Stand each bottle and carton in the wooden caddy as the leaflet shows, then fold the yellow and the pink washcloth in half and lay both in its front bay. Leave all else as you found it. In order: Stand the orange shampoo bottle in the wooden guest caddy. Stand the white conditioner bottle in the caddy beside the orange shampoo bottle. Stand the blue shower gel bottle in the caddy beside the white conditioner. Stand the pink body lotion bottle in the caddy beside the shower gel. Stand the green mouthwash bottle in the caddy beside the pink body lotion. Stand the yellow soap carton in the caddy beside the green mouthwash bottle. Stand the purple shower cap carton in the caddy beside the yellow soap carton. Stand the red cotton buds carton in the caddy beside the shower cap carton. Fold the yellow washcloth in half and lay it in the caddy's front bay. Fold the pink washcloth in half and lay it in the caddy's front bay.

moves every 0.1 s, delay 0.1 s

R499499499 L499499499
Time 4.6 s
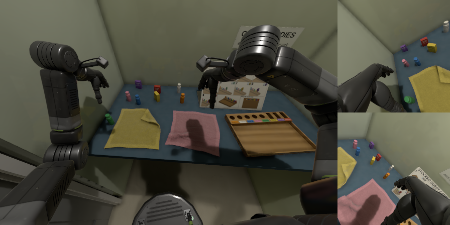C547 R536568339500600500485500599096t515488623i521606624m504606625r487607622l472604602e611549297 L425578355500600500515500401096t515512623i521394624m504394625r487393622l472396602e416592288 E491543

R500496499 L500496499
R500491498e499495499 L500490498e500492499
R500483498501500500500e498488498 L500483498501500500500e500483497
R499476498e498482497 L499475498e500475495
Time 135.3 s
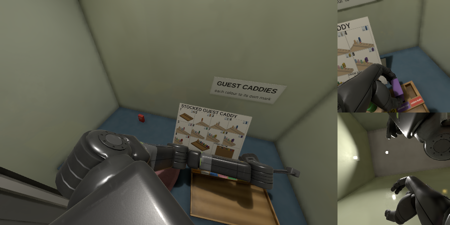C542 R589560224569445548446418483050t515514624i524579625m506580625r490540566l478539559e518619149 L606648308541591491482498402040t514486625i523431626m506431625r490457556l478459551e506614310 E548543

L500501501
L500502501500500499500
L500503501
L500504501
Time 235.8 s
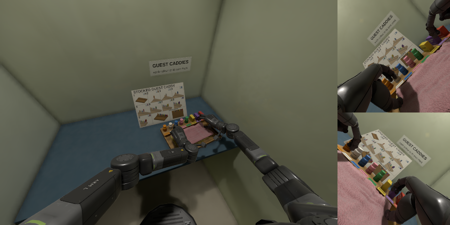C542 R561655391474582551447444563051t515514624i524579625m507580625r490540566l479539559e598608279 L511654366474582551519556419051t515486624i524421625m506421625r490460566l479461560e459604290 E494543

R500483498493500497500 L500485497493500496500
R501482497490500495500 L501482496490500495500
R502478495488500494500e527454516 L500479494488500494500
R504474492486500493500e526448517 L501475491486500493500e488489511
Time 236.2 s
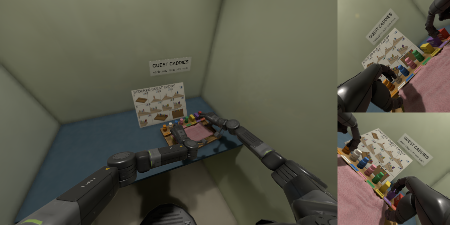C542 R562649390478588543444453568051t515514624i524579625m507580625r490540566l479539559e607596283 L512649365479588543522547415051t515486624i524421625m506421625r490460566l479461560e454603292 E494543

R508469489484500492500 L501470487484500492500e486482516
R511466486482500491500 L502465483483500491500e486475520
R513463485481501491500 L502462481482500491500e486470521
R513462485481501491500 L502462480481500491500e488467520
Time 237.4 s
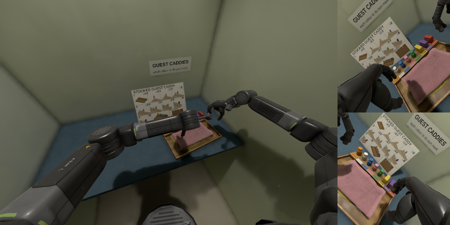C542 R572625380500600500439500579051t515514624i524579625m507580625r490540566l479539559e616569290 L515625351500600501527500404051t515486624i524421625m506421625r490460566l479461560e444583305 E494543

hold
hold
hold
hold
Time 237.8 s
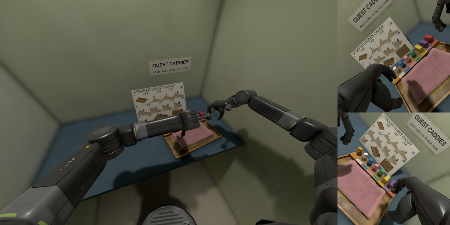C542 R571625380500600500439500579051t515514624i524579625m507580625r490540566l479539559e615569290 L515625351500600501527501404051t515486624i524421625m506421625r490460566l479461560e444583305 E494543

hold
hold
hold
hold
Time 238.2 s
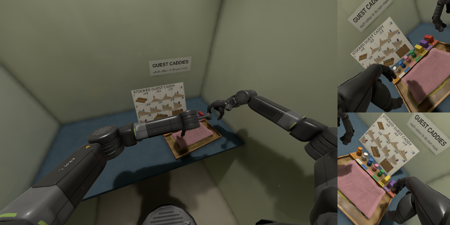C542 R571625380500600500439500579051t515514624i524579625m507580625r490540566l479539559e615569290 L515625351500600501527501404051t515486624i524421625m506421625r490460566l479461560e445583305 E494543

done
